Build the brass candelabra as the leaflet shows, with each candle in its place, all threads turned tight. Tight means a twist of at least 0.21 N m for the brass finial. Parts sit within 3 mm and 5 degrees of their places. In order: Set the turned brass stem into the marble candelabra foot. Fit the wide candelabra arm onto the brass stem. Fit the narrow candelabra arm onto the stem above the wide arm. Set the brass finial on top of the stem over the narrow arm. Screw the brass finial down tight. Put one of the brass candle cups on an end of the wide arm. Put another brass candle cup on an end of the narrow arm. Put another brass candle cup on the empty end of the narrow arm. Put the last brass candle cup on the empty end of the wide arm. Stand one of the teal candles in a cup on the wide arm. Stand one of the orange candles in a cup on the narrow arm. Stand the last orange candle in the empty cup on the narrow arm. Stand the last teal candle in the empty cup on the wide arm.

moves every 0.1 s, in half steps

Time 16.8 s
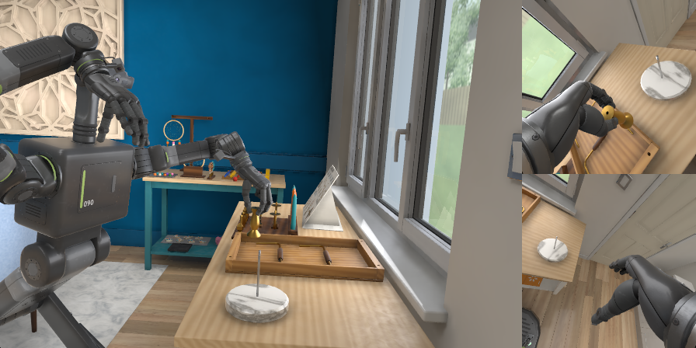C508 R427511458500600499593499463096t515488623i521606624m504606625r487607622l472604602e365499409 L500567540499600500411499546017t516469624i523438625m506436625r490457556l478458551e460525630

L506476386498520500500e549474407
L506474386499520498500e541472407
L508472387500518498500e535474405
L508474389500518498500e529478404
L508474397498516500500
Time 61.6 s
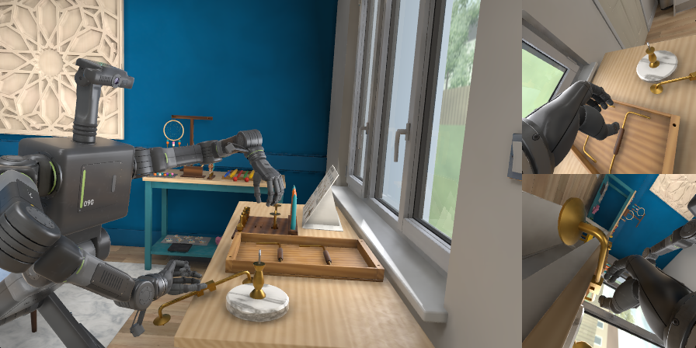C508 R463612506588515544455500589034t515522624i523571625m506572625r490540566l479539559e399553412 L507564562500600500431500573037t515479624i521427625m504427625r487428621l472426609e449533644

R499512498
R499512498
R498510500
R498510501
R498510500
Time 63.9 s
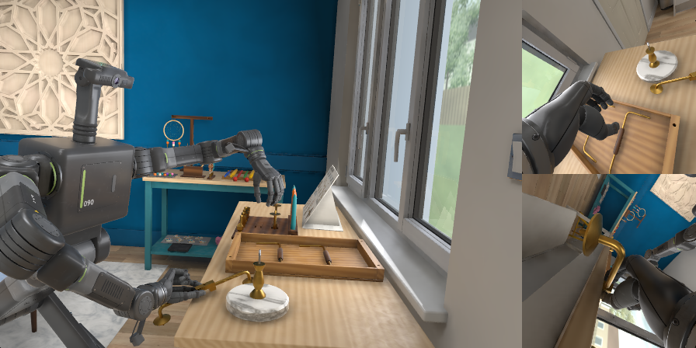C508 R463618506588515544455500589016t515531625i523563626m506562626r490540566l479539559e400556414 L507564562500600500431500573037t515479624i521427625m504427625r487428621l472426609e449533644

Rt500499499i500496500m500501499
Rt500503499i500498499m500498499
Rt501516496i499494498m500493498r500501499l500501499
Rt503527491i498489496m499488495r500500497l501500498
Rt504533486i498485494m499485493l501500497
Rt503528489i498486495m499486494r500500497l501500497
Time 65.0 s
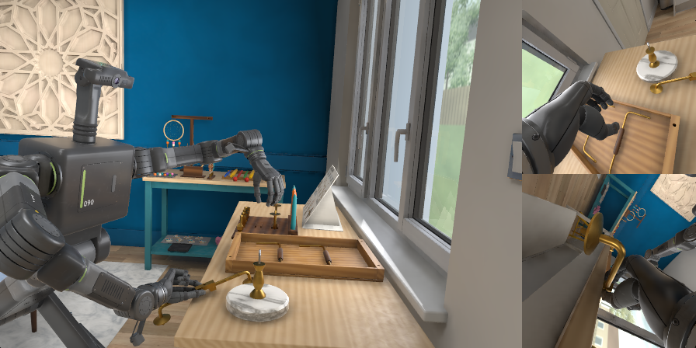C508 R463618506588515544455500589013t515533624i524561625m506561625r490540558l479540553e400556414 L507564562500600500431500573037t515479624i521427625m504427625r487428621l472426609e449533644

hold
Rl500501498
hold
Rt503522492r500501499
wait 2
Rr499502499l500501499
hold
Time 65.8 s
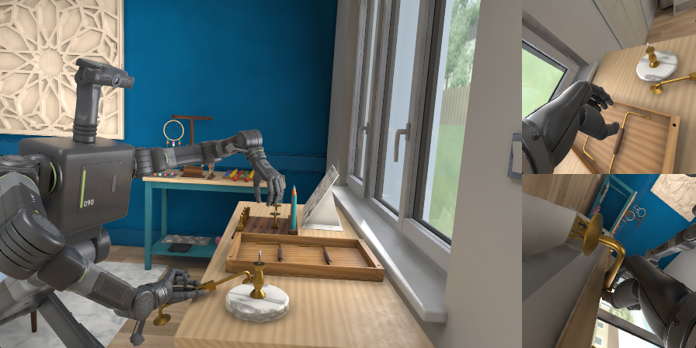C508 R463618506588515544455500589013t515533624i524561625m506561625r490542556l478542551e400556414 L507564562500600500431500573037t515479624i521427625m504427625r487428621l472426609e449533644

hold
R499496498
R499492498
R498488500
R498486500
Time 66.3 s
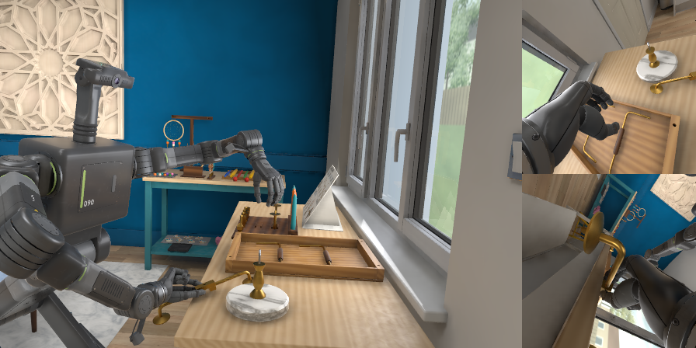C508 R463617506588516544455500589013t516533624i524561625m506561625r490543556l478542550e400556414 L507564562500600500431500573037t515479624i521427625m504427625r487428621l472426609e449533644

R498486500t502525490i497487495m500488494
R498488500t502528489i497486495m500487494
Rt502530487i497484494m499485493
R498494500
hold
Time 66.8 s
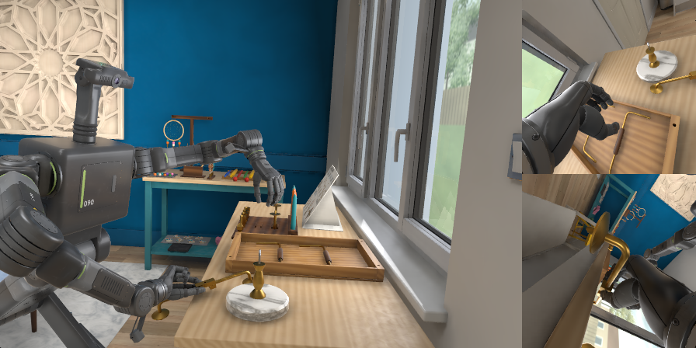C508 R463616506588516544455500589012t516534624i523561625m506560625r490543556l478542550e400555413 L507564562500600500431500573037t515479624i521427625m504427625r487428621l472426609e449533644

hold
hold
R496492499
R496486499
R498478500
R498474500
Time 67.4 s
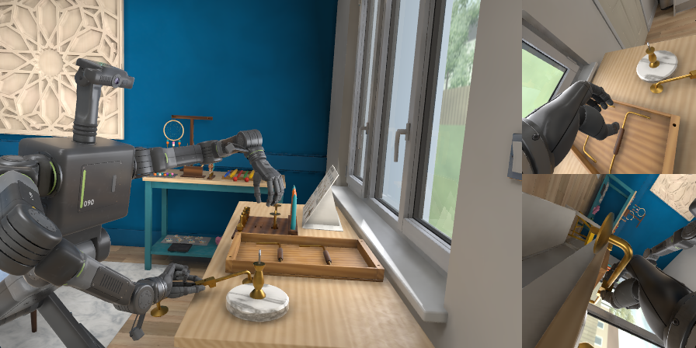C508 R463614506588516544455500589012t516534624i523561625m506560625r490543556l478542550e399553413 L507564562500600500431500573037t515479624i521427625m504427625r487428621l472426609e449533644

R498472500500500498500
R498472500
R498476500
R498482500
R499490498
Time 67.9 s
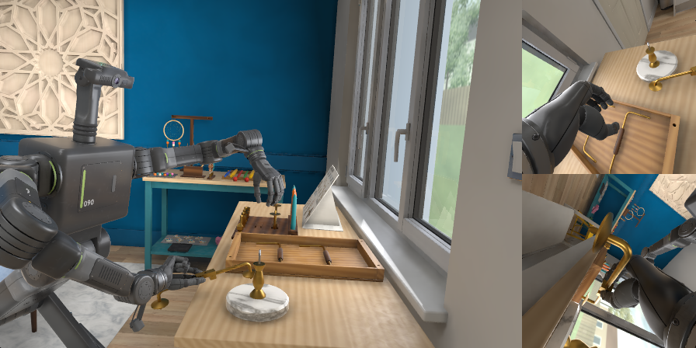C508 R463609506588515544455501589012t516534624i523561625m506560625r490543556l478542550e398550411 L507564562500600500431500573037t515479624i521427625m504427625r487428621l472426609e449533644

R498494500
Rt501530486
hold
hold
hold
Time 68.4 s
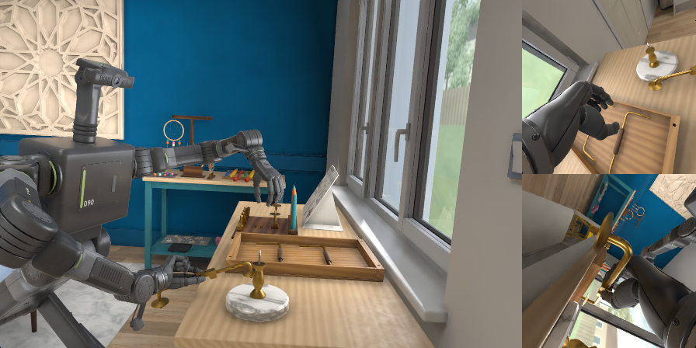C508 R463608506588515544455501589012t516534624i523561625m506561625r490543556l478542550e398550411 L507564562500600500431500573037t515479624i521427625m504427625r487428621l472426609e449533644

hold
R499478498499500494500t501532485i498483493m499483491
R503458497496500489500t502533485
R508444494493500478500
R512442491489500469500
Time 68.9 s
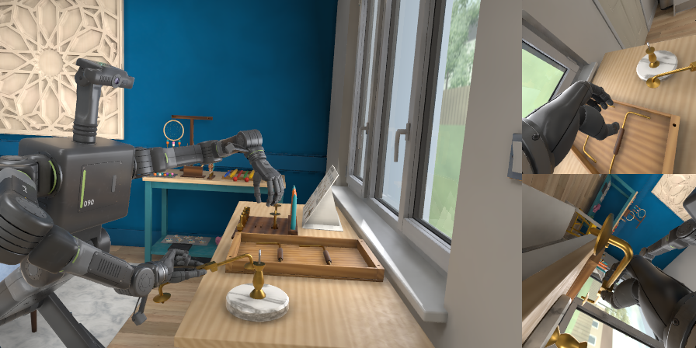C508 R464603505589512544455504589012t515534624i524561625m505560625r490543556l478542550e397548410 L507564562500600500431500573037t515479624i521427625m504427625r487428621l472426609e449533644

R517444490488500462500
R519446488487500460500
R519452488487500460500
R519456490486500462500
R521466491486502462500
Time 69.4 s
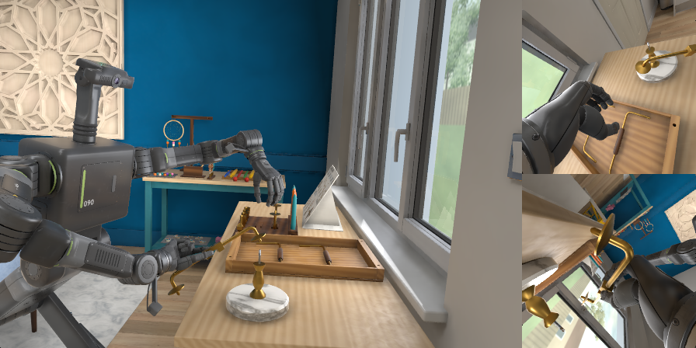C508 R469589503588485544461529587012t515534624i524561625m505560625r490543556l478542550e393547408 L507564562500600500431500573037t515479624i521427625m504427625r487428621l472426609e449533644

R523476489484502461500
R526484488484502461500
R526484488486502462500
R523488489486502462500
R523486489484504461500
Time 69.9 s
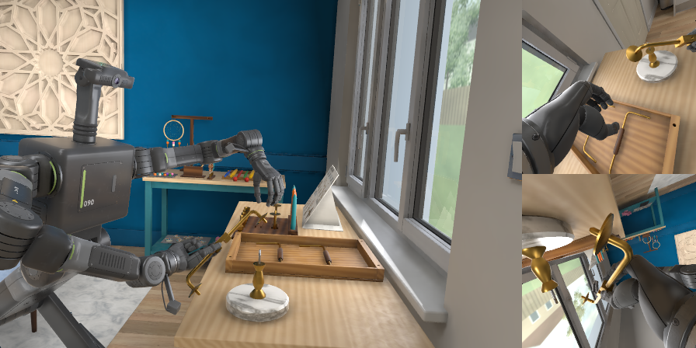C508 R475584501582465546474549583012t515534624i524561625m505560625r490543556l478542550e394550409 L507564562500600500431500573037t515479624i521427625m504427625r487428621l472426609e449533644

R523488489484504461500
R523486489484504461500
R521486491484504461500
R519486490484504461500
R517488490484504463500
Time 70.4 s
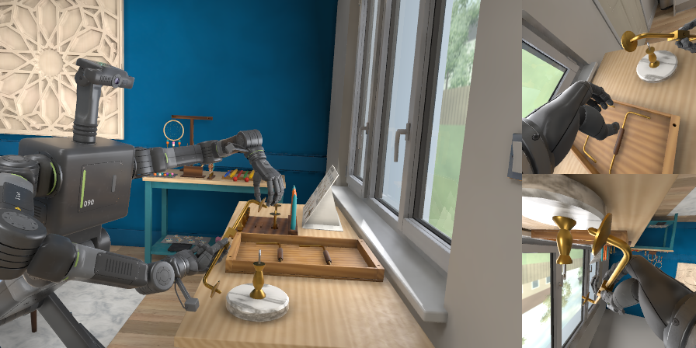C508 R481581498567445550498566575012t515534624i524561625m505560625r490543556l478542550e395555410 L507564562500600500431500573037t515479624i521427625m504427625r487428621l472426609e449533644

R517486490484506463500t501533485i497483493m501482490
R517486490484506463500
R517488490484506463500
R514486491484506463500t502533485i497484494m494484492
R512486491484506463500
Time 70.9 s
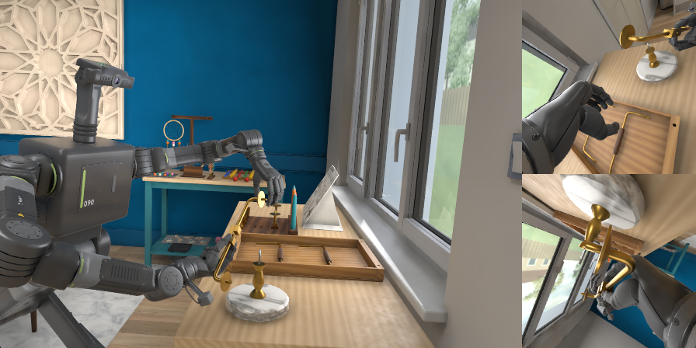C508 R485578496550434556523572565012t512533624i523559624m510561625r490543556l478542550e396560412 L507564562500600500431500573037t515479624i521427625m504427625r487428621l472426609e449533644

R512486491484506461500t506534484i498486495m495483492
R512488491484508463500m498482490
R512488493484508463500e502526511
R511488490484508463500e502522511
R511490490484508463500t506533484i497484493m502482490e510510511
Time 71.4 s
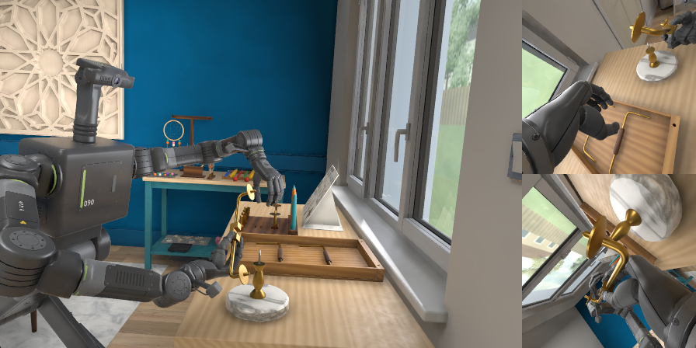C508 R488576494531429563550569553012t513534624i524560625m502560624r490543556l478542550e396565414 L507564562500600500431500573037t515479624i521427625m504427625r487428621l472426609e449533644

R511490490484508463500e512502509
R510490492484510465500
R508490492484510465500m498484493
R506490491484510465500e510504509
R506490491484510463500e514500510
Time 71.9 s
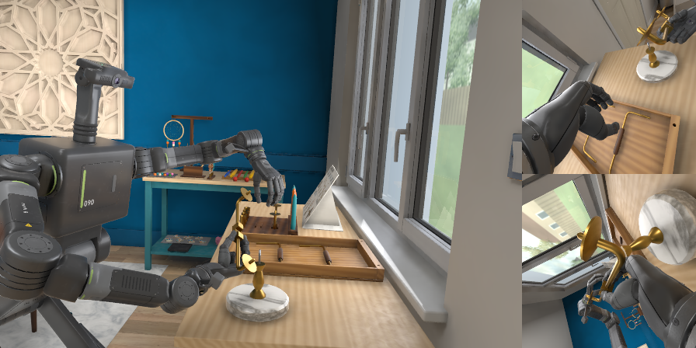C508 R490574493516431571571558540012t514533624i524560625m507560624r490543556l478542550e399566416 L507564562500600500431500573037t515479624i521427625m504427625r487428621l472426609e449533644

R508490492484510465500
R508492492484510465500
R506492491484512465500
R506494491484512465500e512504511
R506494491484512465500t506533485m499483492e514500511
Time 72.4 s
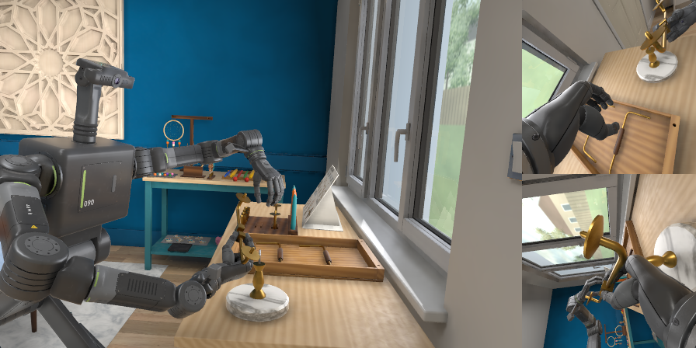C508 R492573491503439579589538526012t514534624i523560625m506561624r490543556l478542550e401568419 L507564562500600500431500573037t515479624i521427625m504427625r487428621l472426609e449533644

R506492491484512465500
R506496493484512465500
R506496493484512465500e512500511
R504492493485512470500e513496507
R504492493488510474500e509498506
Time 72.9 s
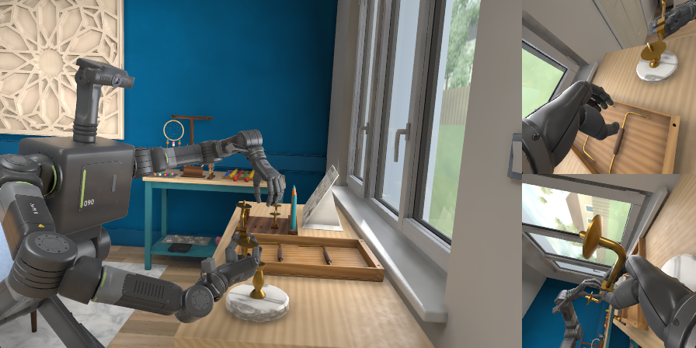C508 R494574489495452587598512513012t514534624i523560625m507560624r490543556l478542550e404568421 L507564562500600500431500573037t515479624i521427625m504427625r487428621l472426609e449533644

R501496494492508482500
R501496496495506486500
R499496498t507534485
hold
hold
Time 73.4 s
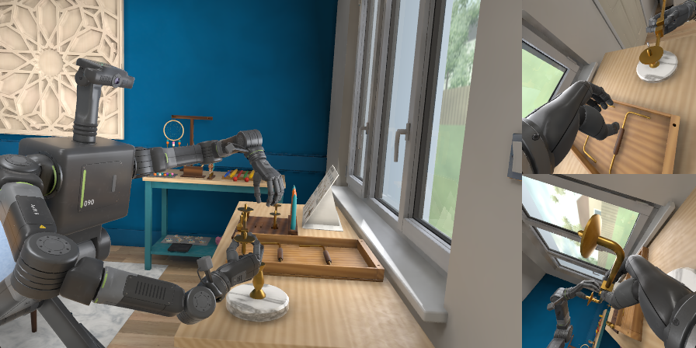C508 R494573489494458590600500507012t515533624i523560625m507560624r490543556l478542550e404569422 L507564562500600500431500573037t515479624i521427625m504427625r487428621l472426609e449533644

R510498500500498498500 L504480484500494500500
R524502504499498498500 L514462468500484500500
R532504505499498498500 L525438446500476500500
R532506503499500498500 L533428432500468500500
R530504503e537494535 L534428418500464500500e555446414
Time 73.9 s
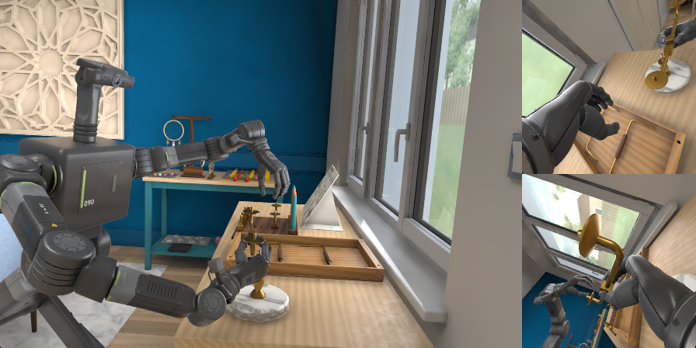C508 R500575489492459591600499508012t515533624i523560625m507560624r490543556l478542550e410569427 L512554554499600500421500562037t515479624i521427625m504427625r487428621l472426609e457528635

R526504502500500498500e535492535 L533440411500460498500
R520504501 L530462408500460498500
R515504499 L527482412500462498500
R506502499500500500500 L523492421500466500500
L518494434500472500500
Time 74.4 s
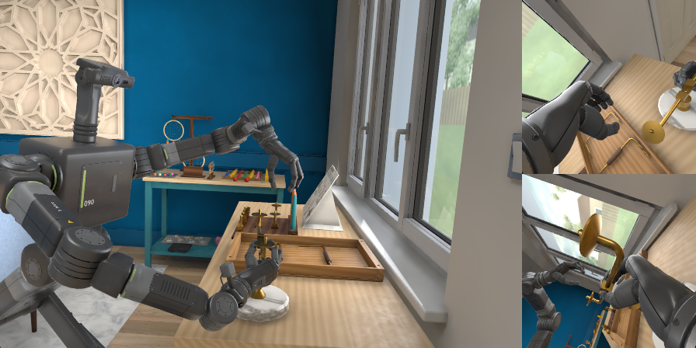C508 R506577490492459591600498508012t515533624i523560625m507560624r490543556l478542550e415568434 L521546532500600500406500533037t515479624i521427625m504427625r487428621l472426609e468517612

L512494451500480498500
L508496465500486498500
L504496476500490498500
L502498484500492500500
hold
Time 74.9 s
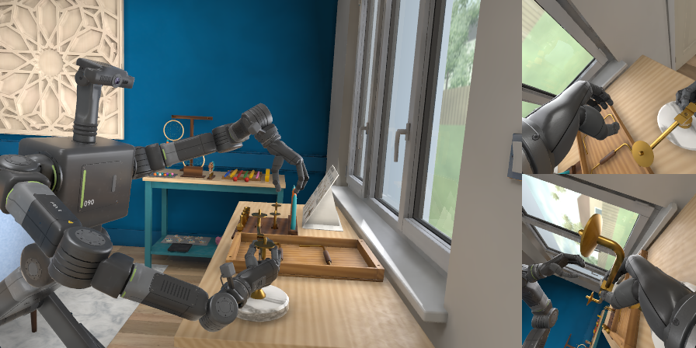C508 R505577490492459591600498508012t515533624i523560625m507560624r490543556l478542550e415568434 L523545524500600500402500522037t515479624i521427625m504427625r487428621l472426609e470515601

L499498498
hold
hold
hold
R498498500501500496500
R498504500503500495500
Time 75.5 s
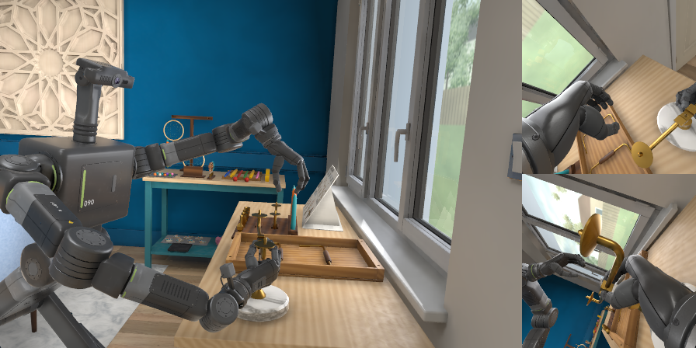C508 R506577489491459591600497508012t515533624i523560625m507560624r490543556l478542550e415569434 L523545523500600500402500520037t515479624i521427625m504427625r487428621l472426609e471515600

R498508501504500493500t506535483
R498508501
R498506501
R496508501
R496510501
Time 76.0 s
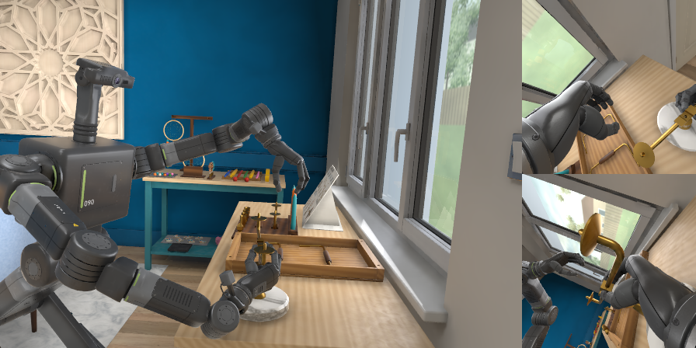C508 R505580490490458590599494508012t515533624i523561625m507560624r490543556l478542550e416571437 L524545523500600500402500520037t515479624i521427625m504427625r487428621l472426609e471515600

R496508501
R498508500
R498508500
R498508501
R496508501
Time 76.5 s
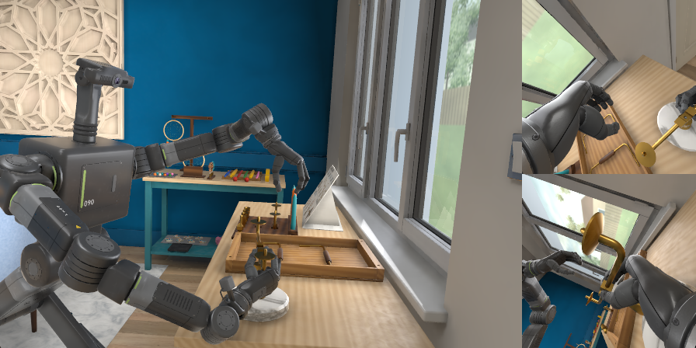C508 R505583490490458590599494508012t516533624i523561625m507560624r490543556l478542550e417573440 L524545523500600500402500520037t515479624i521427625m504427625r487428621l472426609e471515600

R496508501
R496506499
hold
hold
hold
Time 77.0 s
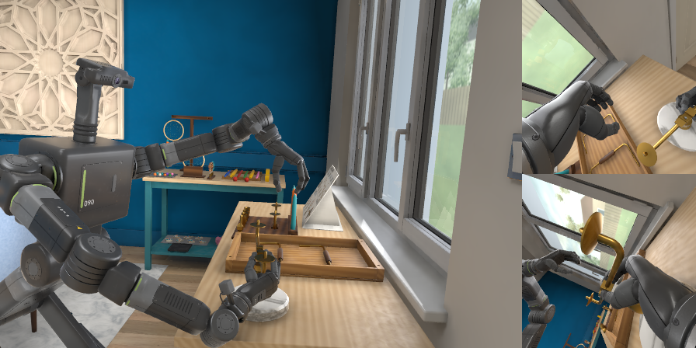C508 R505585490490458590600494508012t516533624i523561625m507560624r490543556l478542550e417574441 L524545523500600500402500520037t515479624i521427625m504427625r487428621l472426609e471515600

R498496501t503523491i498489496m499490495
R498498501t501506498i500497499m500497499
Rt500499500i500501500m500501500
Rt500499500i500501500
Rt501499500i500502500m500502500
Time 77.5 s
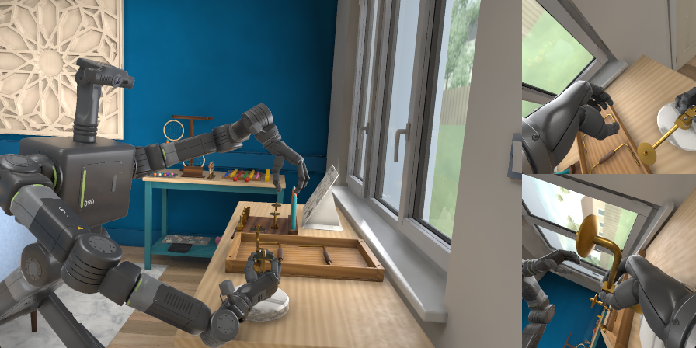C508 R505585490490458590599494508016t515531625i523562625m507561624r490543556l478542550e417574441 L523545523500600500402500520037t515479624i521427625m504427625r487428621l472426609e471515600

Rt501499500i500503500m500502500
Rt500493500i500507500m500507500r500499502l500499501
Rt499488500i500512500m500513501r501497503l501498505
Rt499485500i500516500m500516501r500499505l500498504
R498498500i500511501r500499503l501498506
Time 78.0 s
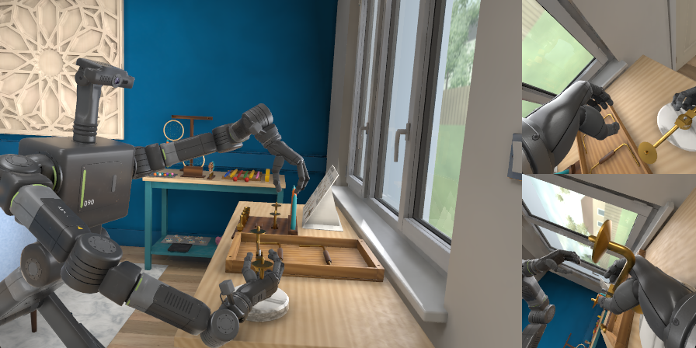C508 R505585490490458590599494508044t515518625i524577625m507576625r490541560l478540555e417574441 L524545523500600500402500520037t515479624i521427625m504427625r487428621l472426609e471515600

Ri500505500r500501505
Rm499501500r500499505l501499504
Rr500499505
Rr500500502
Rr500500501
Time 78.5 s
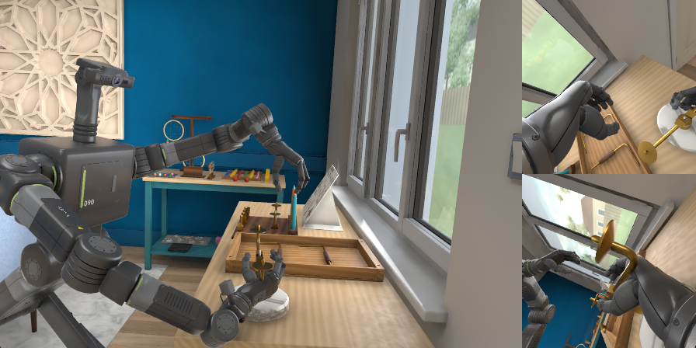C508 R506585490490458590599494508050t515514625i524579625m506579625r490540566l479539559e417574442 L523545523500600500402500520037t515479624i521427625m504427625r487428621l472426609e471515600

R496498499
R497500497
R497502493500502500500
R497504487500504500500
R498506481500508500500
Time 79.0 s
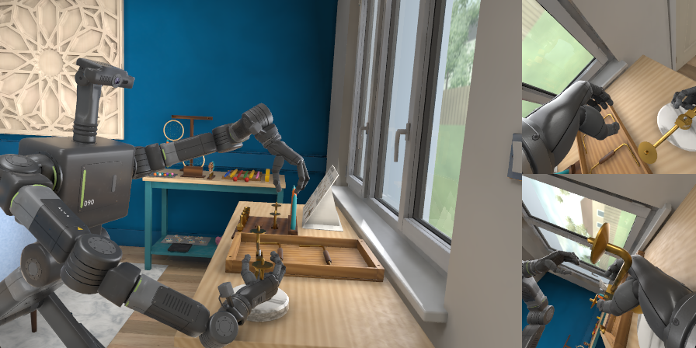C508 R506586488492458590600494507050t515514625i524579625m506579625r490540566l479539559e417575441 L524545523500600500402500520037t515479624i521427625m504427625r487428621l472426609e471515600

R497508477500510500500
R497508477500510500500
R497506477500508500500
R499506477500508500500
R499508477500508500500
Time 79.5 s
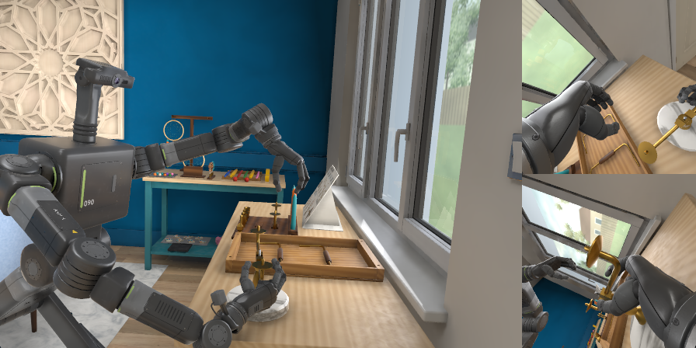C508 R506589482499458591600495499050t515514625i524579625m506579625r490540566l479539559e415576439 L523545523500600500402500520037t515479624i521427625m504427625r487428621l472426609e471515600

R499508479500508500500
R498504483500508500500
hold
R497498497
hold
hold
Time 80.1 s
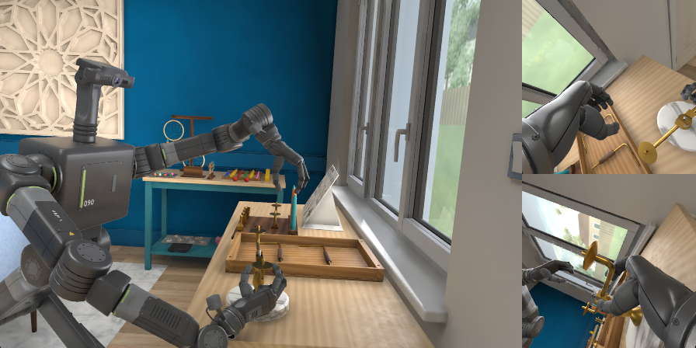C508 R507590479503458591600495494050t515514625i524579625m506579625r490540566l479539559e413577438 L523545523500600500402500520037t515479624i521427625m504427625r487428621l472426609e471515600

R498498489500502500500 L501504523
R497498477500504500500 L503512548e492510543
R498498465500508500500 L505522581498500500500e485518571
R497496460500510500500 L505524600e475524587
R498496456500510500500 L504528614498498500500e471532596
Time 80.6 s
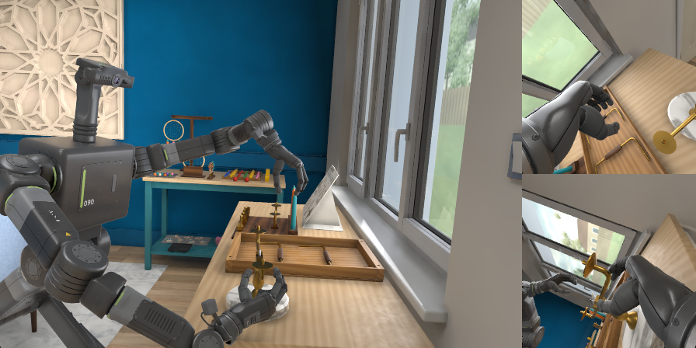C508 R507590473507458591599495490050t515514625i524579625m506579625r490540566l479539559e412577436 L525549537500600499402500520037t515479624i521427625m504427625r487428621l472426609e468518613

R498496454500508498500 L503528618e466532593
R499496452500508498500 L500526619e458532591
R498498454500510500500 L500524619498500501500
R498498454500510500500 L497522618
R498498454500510500500 L495522618498498501500
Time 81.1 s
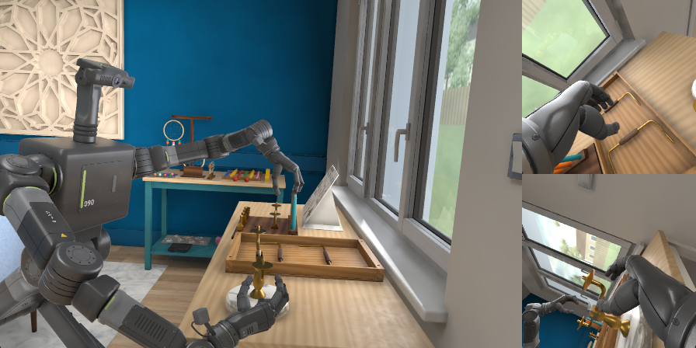C508 R508590461515458590598494481050t515514625i524579625m506579625r490540566l479539559e410577433 L525557570500600497402500520037t515479624i521427625m504427625r487428621l472426609e456527636

R498496454500510500500 L493522617
R497496454500510500500 L493520617
R490494455500510500500 L491520617498498500500
R482494455500510500500 L490520619
R469490456500510500500 L490520619
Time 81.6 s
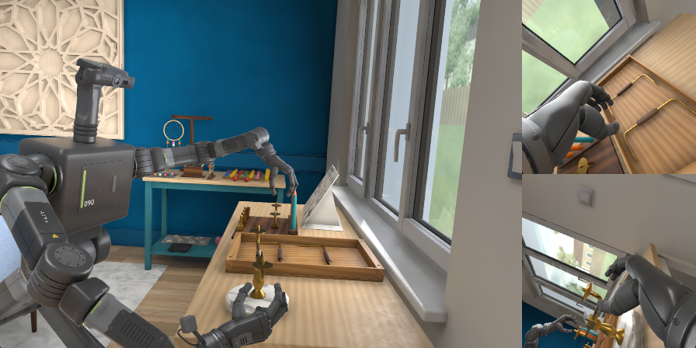C508 R506590450523458588596495473050t515514625i524579625m506579625r490540566l479539559e407576429 L523563599500600496402500518037t515479624i521427625m504427625r487428621l472426609e440534651

R460488460500508500500 L488520619498500501500
R454486460500508500500 L487522616498498501500
R452486460500510498500 L486522618
R452486460500510498500 L486526618498498500500
R452486460500508500500 L487526616
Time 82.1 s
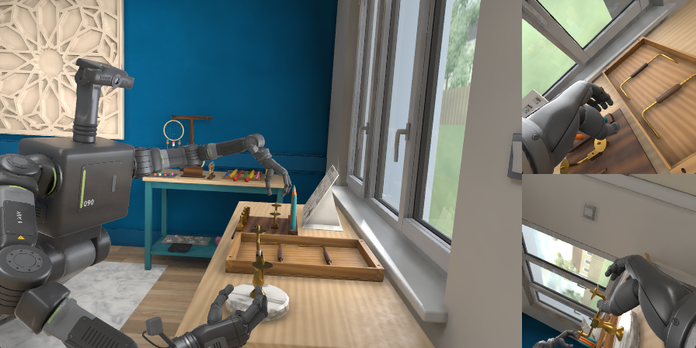C508 R496587440529458586594494465050t515514625i524579625m506579625r490540566l479539559e394574417 L520569629499600493401500517037t515479624i521427625m504427625r487428621l472426609e425539659

R452484460500508500500 L489530617498498501500
R452486460500508500500 L489532615498498501500e471512512
R454486460500508500500 L490538611498498500500e479512509
R452486458500510500500 L494544605496498499500e486508505
R452484460500510498500 L498548594e500502502
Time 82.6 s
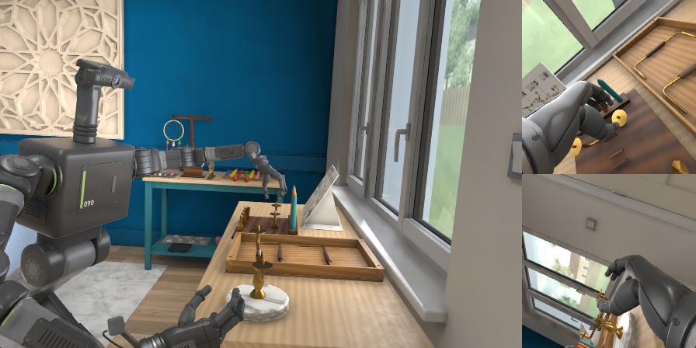C508 R485583429537459583590495458050t515514625i524579625m506579625r490540566l479539559e380571408 L518579657499600490401500516037t515479624i521427625m504427625r487428621l472426609e418541661

R452488460500508498500 L500554586498498501500e509500498
R454488460500508500500 L508560572
R454486460500508500500 L514564561498498500500
R459488466500508500500 L516566545498498500500
R468490472502506499500 L517562533
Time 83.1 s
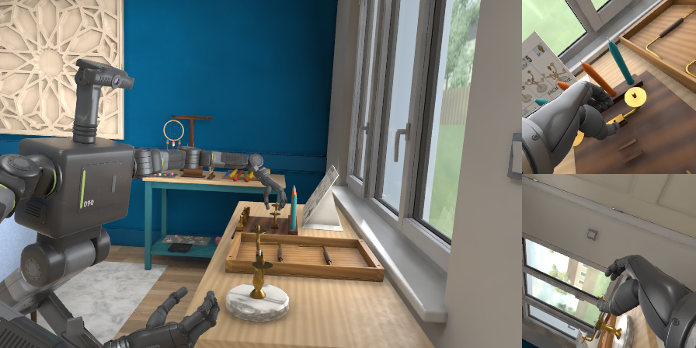C508 R474581420542459581587495451050t515514625i524579625m506579625r490540566l479539559e368567403 L520596673498599488401500514037t515479624i521427625m504427625r487428621l472426609e424541659

R478492480 L514550520
R485494486500502500500 L512538511
L505524503
L502514500
L498506500
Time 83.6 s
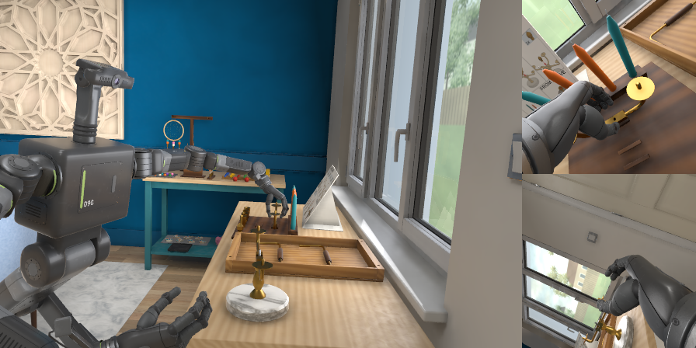C508 R472580418544459580587495450050t515514625i524579625m506579625r490540566l479539559e365566402 L523604675498599488401500514037t515479624i521427625m504427625r487428621l472426609e431541657

hold
hold
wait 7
L500496498
hold
L499496498
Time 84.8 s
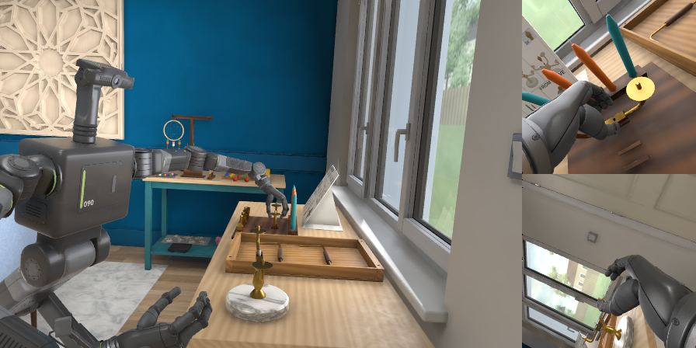C508 R472580418543459580587495450050t515514625i524579625m506579625r490540566l479539559e365566402 L523604675498599488401500514037t515479624i521427625m504427625r487428621l472426609e431541656

hold
hold
L498508500
L498522500
L498534501
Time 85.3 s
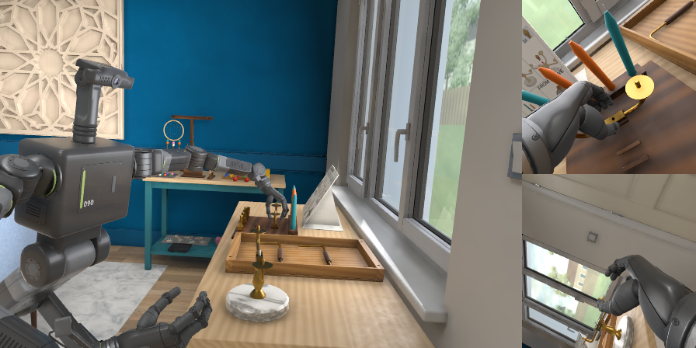C508 R472580418543458580587495450050t515514625i524579625m506579625r490540566l479539559e365566402 L523605675498599488401500514037t515479624i521427625m504427625r487428621l472426609e432541656

L498534501t500497500i500503500m500502500r500502500l500502500
L498526501t500491500i500509500m500508500r500508500l500508500
L498518500t500488500i500512500m500511500r500512500l500512500
Lt500488500i500512500m500512500r500512500l500512500
Lt501497499i499502499m500501500r500505500l501505500
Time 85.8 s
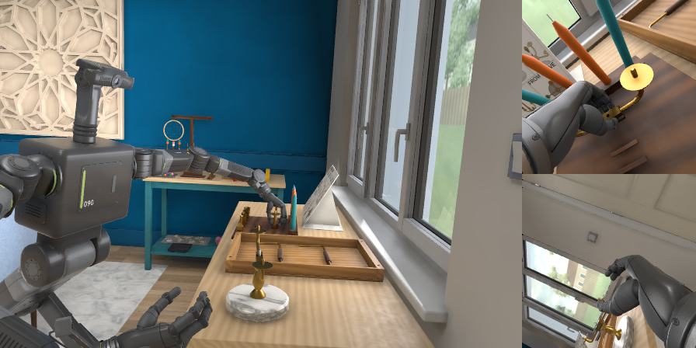C508 R472580418544459580587495450050t515514625i524579625m506579625r490540566l479539559e365566402 L523613675498599488401500514017t515469625i522438626m504436626r487439622l472437610e434542655

Lt501490497i499504498m500501499r500502500l501502500
Lt502480492i499509496m500503497
L498496500t503475490i500512496m500506497
Lt503477491m500507497r501504499
Lt502477491i499514495m500509497l500501500
